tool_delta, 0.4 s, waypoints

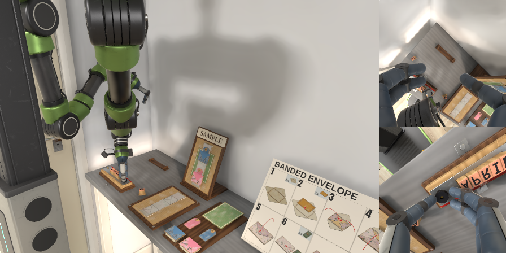R -292 675 1134, -1 100 0, -23 0 97, 21, tips 0 -19 145, 12 19 147, -12 19 146. L -242 392 1318, 20 94 28, 97 -14 -22, 51, tips 0 34 131, 12 -33 133, -12 -33 133. Base. Camera 727, 0 36 93, 100 0 0

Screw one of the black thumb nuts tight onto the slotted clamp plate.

R500500499501499387501t500500500i500500500m500500500 L500500500500500500499t500500500i500500500m500500500 B500500500
